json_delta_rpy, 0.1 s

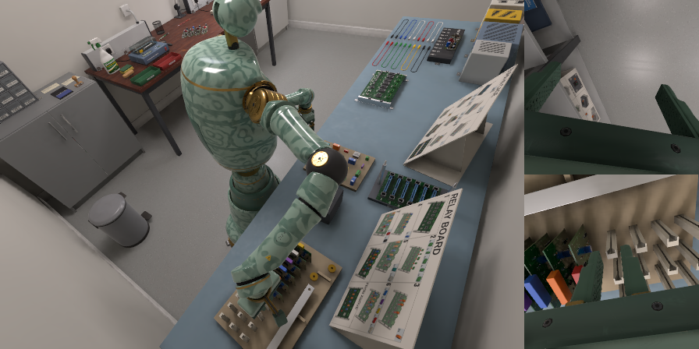R -185 -657 924, 0 0 -100, -90 -43 0, 22. L 398 105 706, 0 0 -100, 0 100 0, 110. Base. Camera -166 -869 1697, 16 62 -77, 89 -42 -15

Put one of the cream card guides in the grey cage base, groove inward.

{"right": {"position": {"x": 0.2, "y": -0.4, "z": -5.9}}}
